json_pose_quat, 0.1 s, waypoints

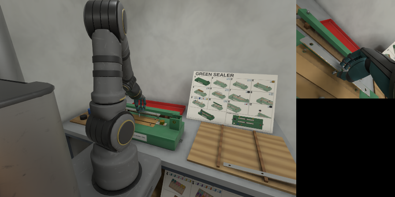R 431 125 100, 4 3 -100, 100 -8 3, 13, tips 13 26 105, 21 50 106, 5 52 105. Base. Camera -210 -248 437, 84 42 -34, 44 -90 -3
{"arm": {"position": [0.431, 0.125, 0.100], "rotation": [0.002, 0.735, 0.678, 0.023], "gripper": 0.013, "thumb": [0.013, 0.026, 0.105], "index": [0.021, 0.050, 0.106], "middle": [0.005, 0.052, 0.105]}, "base": [0.000, 0.000, 0.000]}

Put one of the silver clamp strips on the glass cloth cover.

{"arm": {"position": [0.429, 0.133, 0.099], "rotation": [0.000, 0.735, 0.678, 0.023], "gripper": 0.000, "thumb": [0.016, 0.041, 0.100], "index": [0.019, 0.041, 0.102], "middle": [0.005, 0.047, 0.103]}, "base": [0.001, -0.001, 0.000]}
